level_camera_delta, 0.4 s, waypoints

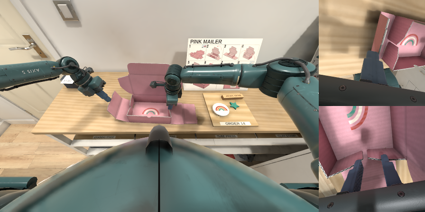R 55 480 379, 0 99 13, 1 -13 99, 34. L -263 448 386, 43 90 -2, 90 -43 -5, 0. Base. Head 0 53. Camera 1372, 0 80 61, 100 0 0

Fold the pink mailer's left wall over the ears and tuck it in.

R503512500498500499501 L450528504501501534500 B500500500 E499500
